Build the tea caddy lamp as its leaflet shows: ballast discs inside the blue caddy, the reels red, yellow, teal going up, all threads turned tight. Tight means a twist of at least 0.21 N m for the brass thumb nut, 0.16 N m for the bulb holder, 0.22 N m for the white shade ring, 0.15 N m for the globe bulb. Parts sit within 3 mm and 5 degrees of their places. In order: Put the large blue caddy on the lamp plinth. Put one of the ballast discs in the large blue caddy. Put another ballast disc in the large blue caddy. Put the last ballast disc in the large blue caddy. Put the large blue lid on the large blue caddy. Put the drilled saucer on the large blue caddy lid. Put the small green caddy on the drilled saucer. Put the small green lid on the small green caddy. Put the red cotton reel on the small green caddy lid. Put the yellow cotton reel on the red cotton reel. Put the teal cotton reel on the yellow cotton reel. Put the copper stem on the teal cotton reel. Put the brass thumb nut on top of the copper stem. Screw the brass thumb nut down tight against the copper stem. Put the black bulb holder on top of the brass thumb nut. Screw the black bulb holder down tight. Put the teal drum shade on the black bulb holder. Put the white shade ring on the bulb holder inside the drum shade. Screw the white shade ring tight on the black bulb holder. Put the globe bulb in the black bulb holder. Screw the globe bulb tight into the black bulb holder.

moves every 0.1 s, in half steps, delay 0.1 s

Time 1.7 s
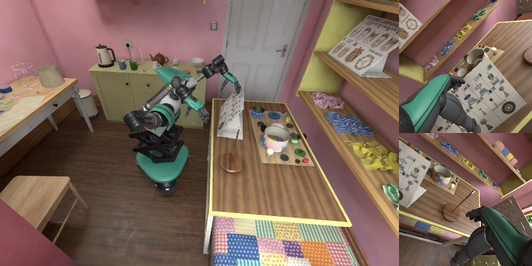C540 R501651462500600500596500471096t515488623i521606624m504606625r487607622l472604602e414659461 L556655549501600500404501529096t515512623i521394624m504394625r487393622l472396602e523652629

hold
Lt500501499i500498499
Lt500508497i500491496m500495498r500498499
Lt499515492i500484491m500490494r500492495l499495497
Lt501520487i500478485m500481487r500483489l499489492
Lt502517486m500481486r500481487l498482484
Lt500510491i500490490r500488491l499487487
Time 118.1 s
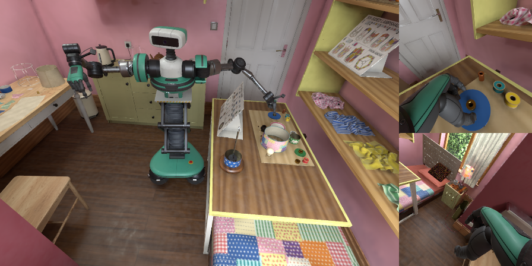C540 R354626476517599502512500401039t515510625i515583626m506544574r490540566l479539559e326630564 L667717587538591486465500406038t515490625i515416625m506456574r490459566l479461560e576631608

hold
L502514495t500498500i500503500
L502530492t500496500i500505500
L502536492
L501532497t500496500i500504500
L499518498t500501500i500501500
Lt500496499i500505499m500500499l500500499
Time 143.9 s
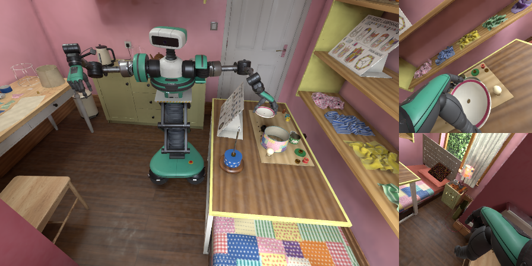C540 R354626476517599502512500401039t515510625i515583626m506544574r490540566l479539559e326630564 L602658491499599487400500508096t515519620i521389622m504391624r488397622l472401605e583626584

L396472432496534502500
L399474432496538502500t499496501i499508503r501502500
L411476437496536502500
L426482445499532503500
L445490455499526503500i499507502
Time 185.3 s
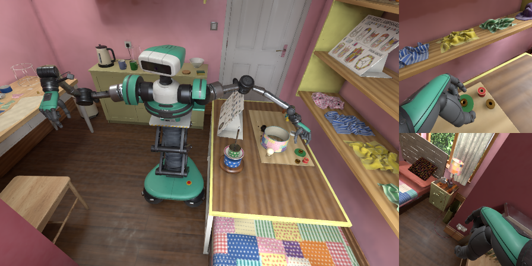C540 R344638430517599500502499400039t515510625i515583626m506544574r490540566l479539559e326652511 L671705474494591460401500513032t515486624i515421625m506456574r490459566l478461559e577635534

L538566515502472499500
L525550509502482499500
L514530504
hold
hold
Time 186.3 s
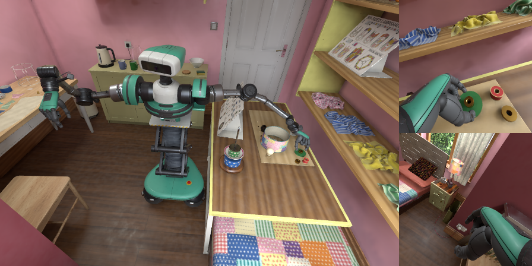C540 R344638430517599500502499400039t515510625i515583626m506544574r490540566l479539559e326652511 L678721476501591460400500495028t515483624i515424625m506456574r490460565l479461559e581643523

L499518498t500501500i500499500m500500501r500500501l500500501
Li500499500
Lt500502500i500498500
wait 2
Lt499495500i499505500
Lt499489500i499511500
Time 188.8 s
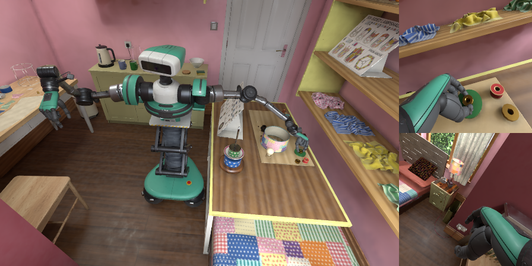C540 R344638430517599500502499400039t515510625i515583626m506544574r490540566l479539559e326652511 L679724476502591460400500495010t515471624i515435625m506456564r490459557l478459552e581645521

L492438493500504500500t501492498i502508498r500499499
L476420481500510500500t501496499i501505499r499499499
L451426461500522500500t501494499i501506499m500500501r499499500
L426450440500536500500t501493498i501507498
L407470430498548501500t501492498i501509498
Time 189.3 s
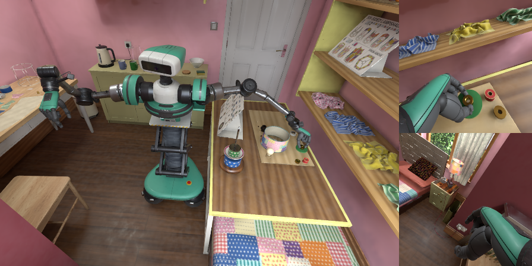C540 R344638430517599500502499400039t515510625i515583626m506544574r490540566l479539559e326652511 L674711473499592460400500502012t516472624i515435626m506455563r490458556l478458551e579635527

L398472435498554501500t501491497i501510497
L397460449498556501500t501490497
L397442463499556503500t500489497i501511497m500500499r500499499
L399428474499556503500
L401420482499554503500e476500548
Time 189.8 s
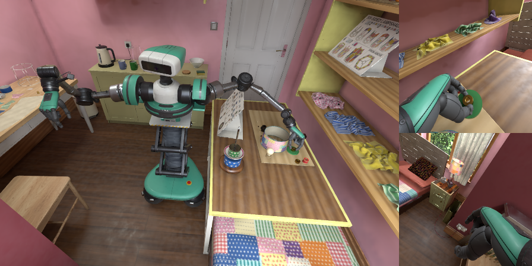C540 R344638429517599500502500400039t515510625i515583626m506544574r490540566l479539559e326652511 L650701459483592464410500544011t516471624i515435625m506455563r489457556l478458551e574632540

L404418487499554503500e478500539
L406418488499554503500e482502530
L406418488499554503500e488504520
L403420485499556503500e494502510
L401422482499556503500
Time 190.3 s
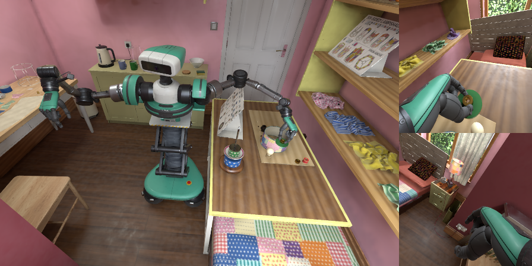C540 R344638430517599500502499400039t515510625i515583626m506544574r490540566l479539559e326652511 L625681455469592476438500579011t515471624i515435625m506455562r490457556l478458551e569631549

L399426478499556503500
L397428475499556503500
L396430473500556504500
L395432471500556504500
L392434470499556503500
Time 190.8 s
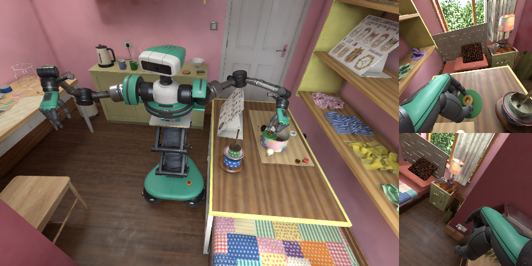C540 R344638430517599500502499400039t515510625i515583626m506544574r490540566l479539559e326652511 L600662451461592493480499598011t515471624i515435625m506455562r490457556l478458551e570631547

L399440469499554503500
L409448472499548503500
L427460479500540504500
L446472484499530503500
L466484489499518503500t502490498i502510497
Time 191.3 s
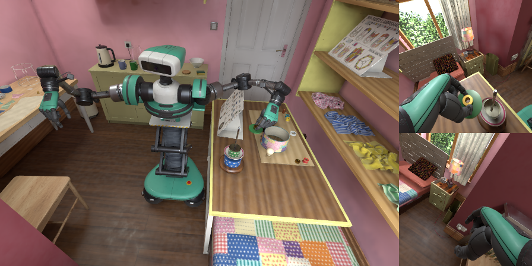C540 R344638429517599500502499400039t515510625i515583626m506544574r490540566l479539559e326652511 L577649444461592510522499598011t515471624i515435625m506455562r490457556l478458551e575631537

L484492495t502494499i501507498
Lt502496499i501505499m500500502r500501501l501500501
Lt500495499m500500503r500501502l501501502
L500500500r500501503
L498500501m500500503l500501502
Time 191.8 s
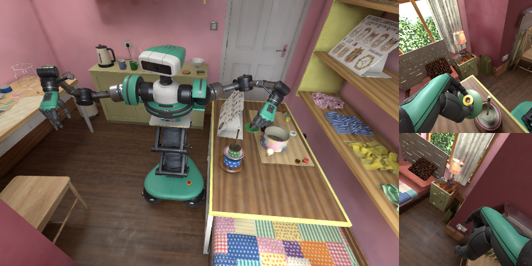C540 R344638430517599500502499400039t515510625i515583626m506544574r490540566l479539559e326652511 L572647443461591512530500595012t516472624i515435625m507455564r490458557l479459552e577632534

L484500504
L467500511
L446500518
L436502524
L441504521
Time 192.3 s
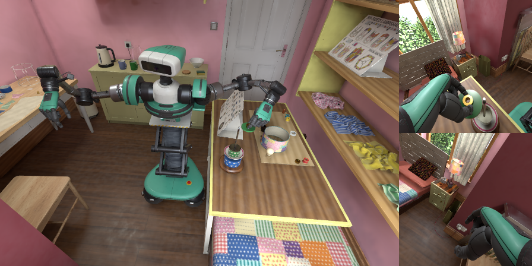C540 R344638429517599500502500400039t515510625i515583626m506544574r490540566l479539559e326652511 L567647445461591512530500596012t515472624i515435625m507456567r490458559l478460554e575632538

L459506516t501494499i501506499
L481504506t501492498i501508498m500500499r500500499
Lt501495499i500505499
L500500500
Lm500500501r500500501
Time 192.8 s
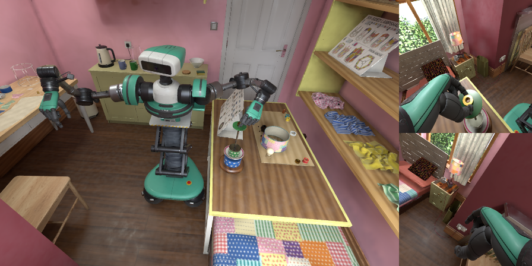C540 R344638430517599500502499400039t515510625i515583626m506544574r490540566l479539559e326652511 L558648448461591512530500596011t516472624i515435626m507456566r490458559l478460554e573632543

hold
L500502500
L500506500
L500510500
L500512500
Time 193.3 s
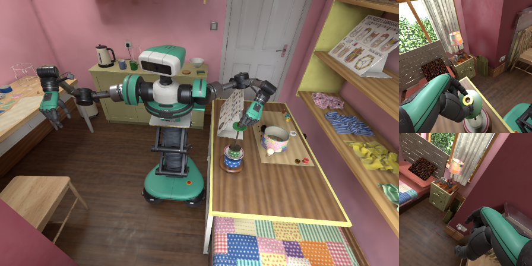C540 R344638429517599500502499400039t515510625i515583626m506544574r490540566l479539559e326652511 L558649448461591512530500596011t516472624i515435626m507456567r490458559l478460554e573632543

L501512502
L501512502
L500512500
L500508500
hold
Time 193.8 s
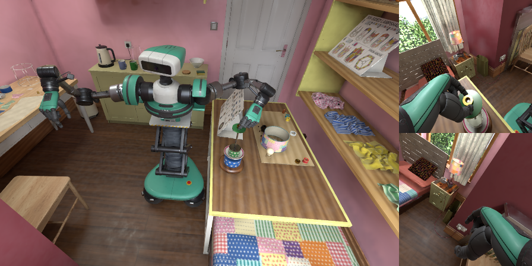C540 R344638430517599500502499400039t515510625i515583626m506544574r490540566l479539559e326652511 L558652448461591512530500596011t516472624i515435626m507456567r490458559l478460554e573632544

hold
L500500500
L500514500500502500500
L502536499
L502560499
L502580499
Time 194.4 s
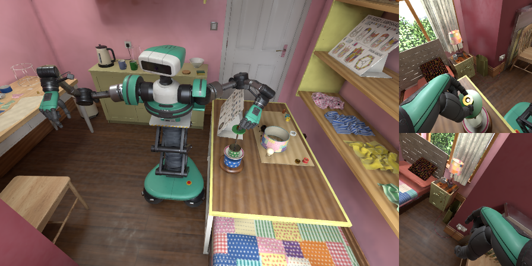C540 R344638430517599500502499400039t515510625i515583626m506544574r490540566l479539559e326652511 L558655448461591513530500595012t516472624i515435626m507456567r490458559l478460554e572633544

L503594501
L503602501500502500500t499495499i501506498
L502596499t499494499i501508498
L502580499t499492499i501509498m500500499r500500499l501499499
L503556501t499491498i501509498m500500498r500500498
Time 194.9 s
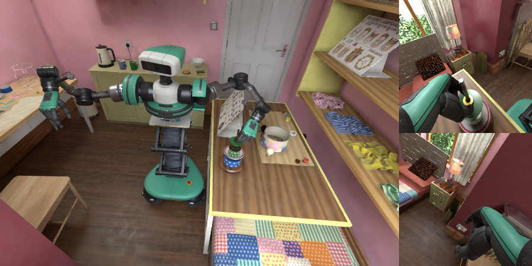C540 R344638430517599500502499400039t515510625i515583626m506544574r490540566l479539559e326652511 L558678448461591514532499595012t516472624i515435625m507456567r490458559l478460554e572635546

L503536501t500490497i502510497m500500497r500499497l500499498
L503518501t500489497i502511497
Li502512497m500499498
hold
L502500499r500500499l500500499
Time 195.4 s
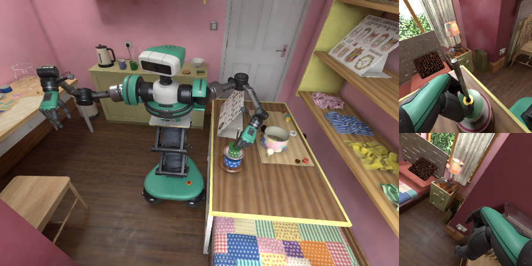C540 R344638430517599500502499400039t515510625i515583626m506544574r490540566l479539559e326652511 L558687448461591513532500595011t517472624i516436625m507455563r490457557l478459552e572635546

hold
hold
L502504499
L502508499
L502510499
L503510501
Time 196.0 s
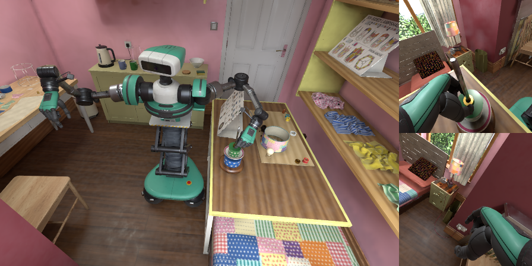C540 R344638430517599500502499400039t515510625i515583626m506544574r490540566l479539559e326652511 L558688448461591513532500595011t517472624i516436626m507455563r490457556l478459551e572635546

L503510501
L503510501
L500500500
hold
L502500499
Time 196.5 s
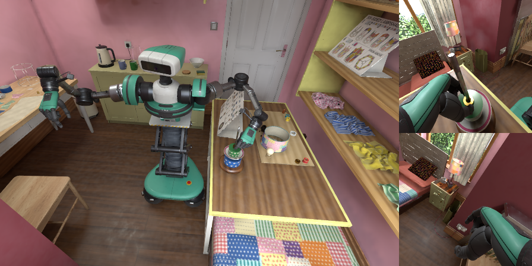C540 R343638430517599500502499400039t515510625i515583626m506544574r490540566l479539559e326652511 L558689448461591513531500595011t517472624i516436626m507455563r490457556l478459551e572635546

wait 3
Li501510497
Lt500495499i501504499
Lt500501500i500499500
hold
Lt500502500i500498500
Lt500502500i500498500
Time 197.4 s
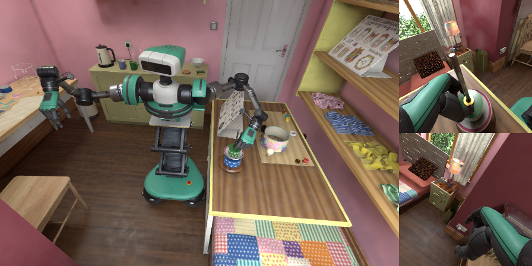C540 R344638430517599500502499400039t515510625i515583626m506544574r490540566l479539559e326652511 L558689448461591513531500595014t517474625i516435626m507455563r490457556l478459551e572635546

Lt500504500i500496500
Lt499509500i499488500m500501505r500500503l501501504
Lt499513500i499481499m500502507r500501504l500501503
Lt499512500i499480499m500502507r500502507l501502506
Lt499507500i500485499m499500506r500501504l500501503
Li500496500m499500505r500499504
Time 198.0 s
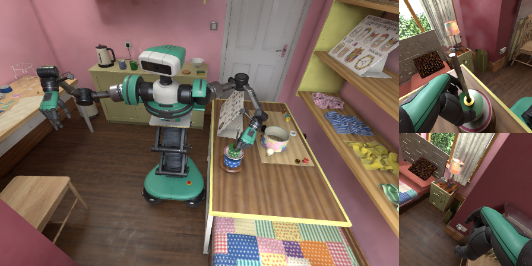C540 R344638430517599500502499400039t515510625i515583626m506544574r490540566l479539559e326652511 L558689448461591513531500595035t516486625i515417625m507457569r490459560l478460554e572635546

Li500504501r500500502l500500502
Li500507501r500500502
L500498500
L516492496r500501501l501500502
L539486488r500501501
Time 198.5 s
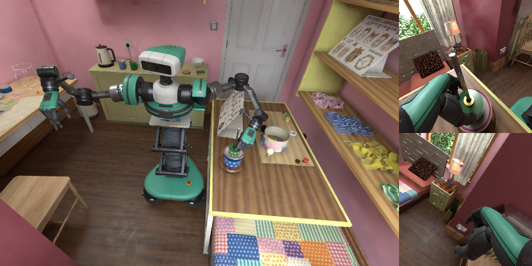C540 R344638429517599500502499400039t515510625i515583626m506544574r490540566l479539559e326652511 L558689448461591513531500595037t515489625i515417626m506457574r490459565l478461558e572635546

L568480483500494500500
L588478481500486500500r500500501
L595482494500470500500
L589488508500456500500
L581494519499444498500
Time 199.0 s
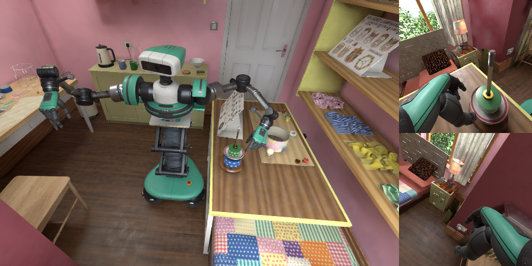C540 R344638429517599500502499400039t515510625i515583626m506544574r490540566l479539559e326652511 L575685445460591510522500598037t515489625i515417626m506457574r490460566l479461560e574636542

L573498521499442498500
L574502519500442500500
L580504513500442500500
L591504507500442500500
L599506502499442498500
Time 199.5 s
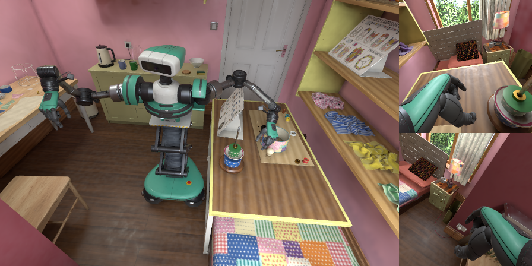C540 R344638430517599500502499400039t515510625i515583626m506544574r490540566l479539559e326652511 L595685448459591489474499596037t515489625i515417626m506457574r490459566l479461560e569632550

L611506498499442498500
L618508494499442498500
L622508490499442498500
L623512487501442497500
L621514488501442497500
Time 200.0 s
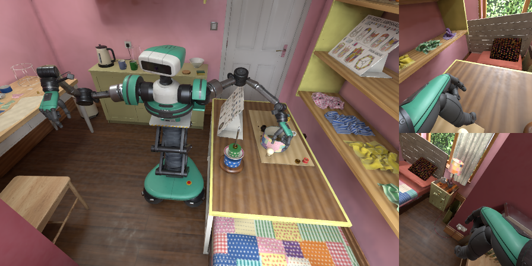C540 R344638430517599500502499400039t515510625i515583626m506544574r490540566l479539559e326652511 L622686447469591471431500572037t515489625i515417626m506457574r490459566l479461560e571626545

L616518491499442498500
L609522495499442498500
L601526497499442498500
L592530502501442497500
L583534505501442497500
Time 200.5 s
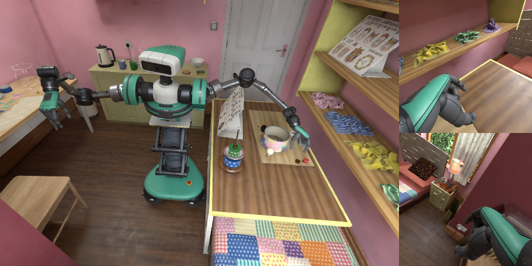C540 R344638430517599500502499400039t515510625i515583626m506544574r490540566l479539559e326652511 L651691446486590460405499531037t515489625i515417626m506457574r490459566l479461560e576621529

L572540511499442498500
L563544515499442498500
L555550520502442499500
L548554524502442499500
L540556526499446498500
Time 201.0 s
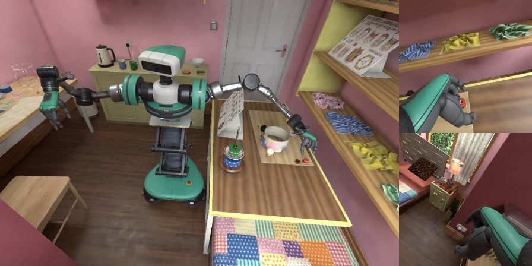C540 R344638429517599500502499400039t515510625i515583626m506544574r490540566l479539559e326652511 L670701449507591458402499482037t515489625i515417626m506457574r490459566l479461560e579621509

L532556526499452498500
L521552521502462499500
L513546516502474499500
L506530511502486499500
L503514505
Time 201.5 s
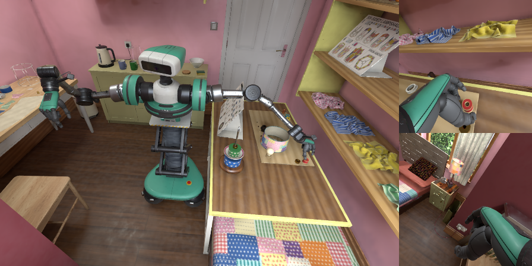C540 R344638429517599500502499400039t515510625i515583626m506544574r490540566l479539559e326652511 L677714455522591464415500448037t515489625i515417626m506457574r490459566l479461560e581634502

hold
hold
L496520502
L496538505499500498500t500499500i500501500
L497548504t500494500i500506500m500500499r500500499l500500499
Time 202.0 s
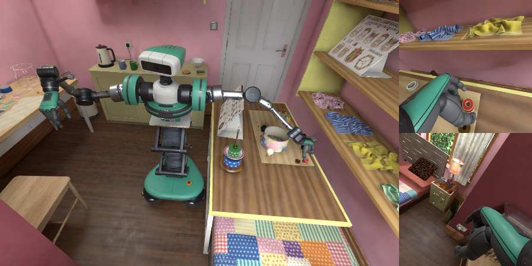C540 R344638430517599500502499400039t515510625i515583626m506544574r490540566l479539559e326652511 L678717456523591465416500446037t515489625i515417626m506457574r490459566l479461560e581636501

L501540502t500501500i500500499m501500500r500501500l500501500
L500524500t500495500i500504500r500500499l500500499
L498508501t500500499i500499500m500500501r500500501l500500501
Lt500499500
hold
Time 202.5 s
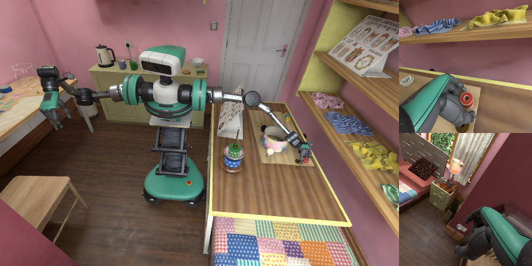C540 R344638429517599500502499400039t515510625i515583626m506544574r490540566l479539559e326652511 L677725456523590464416500446031t515485624i515421625m507457574r490460565l479461559e581642501

hold
Lt500494500i500506500
Lt500489500i500512500
Lt500488500i500512500
Lt500489500i500511500
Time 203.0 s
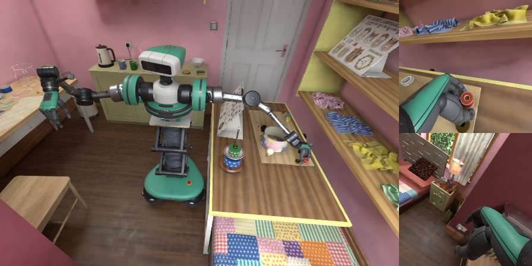C540 R344638429517599500502499400039t515510625i515583626m506544574r490540566l479539559e326652511 L677725456523590464416500446021t515479625i515428626m506457575r490460566l478461560e581642501

Lt500498499i500504499m500500499r500500499l500500499
Lt500495498i501507498m500500497r500500497l500500498
Lt501490497i502511497l501500497
Lm500500497r500500497
L500486500t501489498i501510498m500500497r500500497l501499497
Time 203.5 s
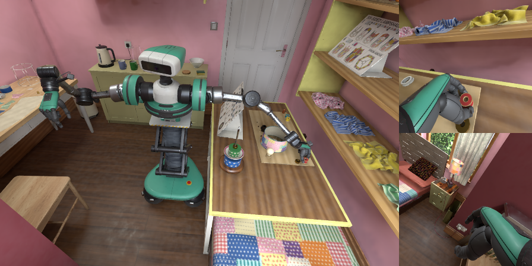C540 R344638429517599500502499400039t515510625i515583626m506544574r490540566l479539559e326652511 L677725456523590464416500446016t515475624i516433625m506457572r490460564l479461558e581642501

L500462500m500500497r500500497
L495434496500504500500m500500497r500500497l501500498
L484412491500512500500m500500497r500500497l500500498
L463404479500524500500e481392511
L442404470501538502500i501511497m500500497r500499497l500500498
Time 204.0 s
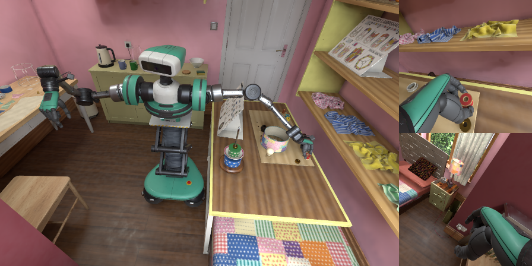C540 R344638429517599500502499400039t515510625i515583626m506544574r490540566l479539559e326652511 L675712455522590463413501450015t515475624i516432625m506456567r490460560l479460554e580631502

L426414461501548502500
L418418459501554502500m500500497l500499498
L413426459501558502500
L412428460501558502500m500499498r499499499
L409432463499558503500
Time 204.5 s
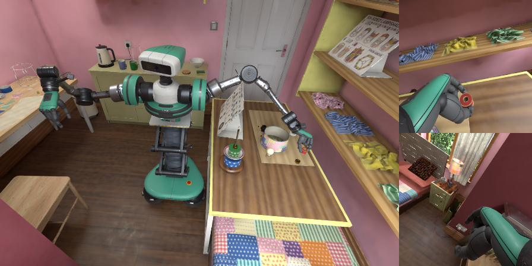C540 R344638429517599500502500400039t515510625i515583626m506544574r490540566l479539559e326652511 L656691445505591458400501491015t515475624i515433625m506456563r490459557l478459552e573608510

L406434465499558503500
L401438470501560502500m500499500r500499499l500499499
L398438472500560500500
L398438476498560501500
L397440479499558503500
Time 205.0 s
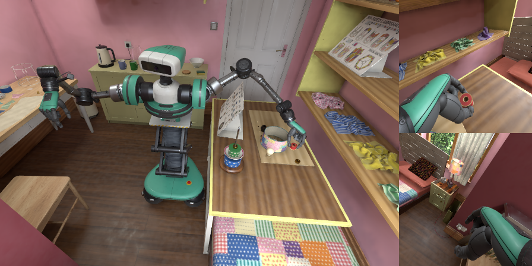C540 R344638430517599500502500400039t515510625i515583626m506544574r490540566l479539559e326652511 L632675437485591461408501538016t515475624i515433625m506455563r490458556l478458551e569607531

L397442483501558502500
L398446490501560502500
L401448495501560502500
L403452498499560503500
L408456503499560503500e508530507
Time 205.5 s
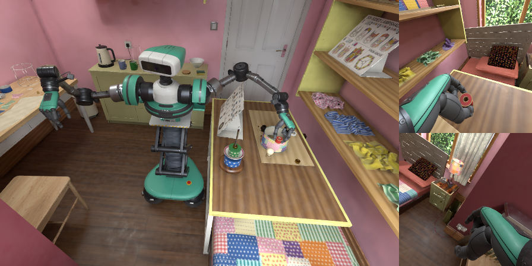C540 R344638430517599500502499400039t515510625i515583626m506544574r490540566l479539559e326652511 L606661434468591473436500577016t515475624i515433625m506455563r490458556l478458551e569617542

L411460508501560502500e510526501
L414462513501558502500
L417466519501558502500
L421470523501560502500
L425474525501560502500
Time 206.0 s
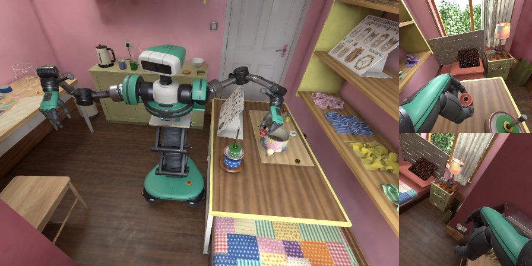C540 R344638430517599500502500400039t515510625i515583626m506544574r490540566l479539559e326652511 L584652438459591492480500598016t515475624i515433625m506455563r490458556l478458551e571623544

L430478527499556503500
L439484527498548501500
L453488522500540500500
L466494517501530502500
L478498510501520502500
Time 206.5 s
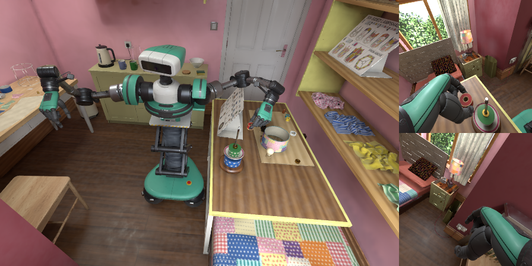C540 R344638430517599500502499400039t515510625i515583626m506544574r490540566l479539559e326652511 L569648445459591509521500598016t515475624i515433625m506455563r490458556l478458551e573628541

hold
hold
hold
L476500506
L454500512
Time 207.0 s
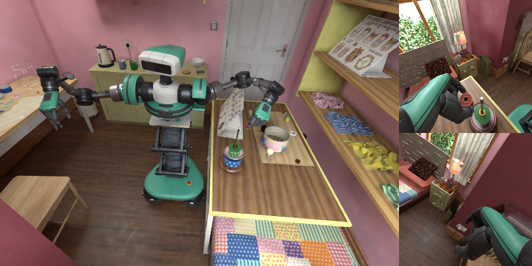C540 R344638429517599500502499400039t515510625i515583626m506544574r490540566l479539559e326652511 L567648446459590511527500596016t515475624i515433625m506455563r490458556l478458551e574629540

L444502515
L452504513
L472504506
hold
L500500500
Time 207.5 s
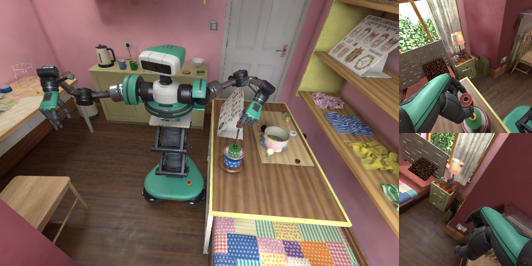C540 R344638430517599500502499400039t515510625i515583626m506544574r490540566l479539559e326652511 L556649448459591511527500596016t515475624i515433625m506455563r490458556l478458551e571629545

hold
hold
L500502500
L500506500
L500510500
L500512500
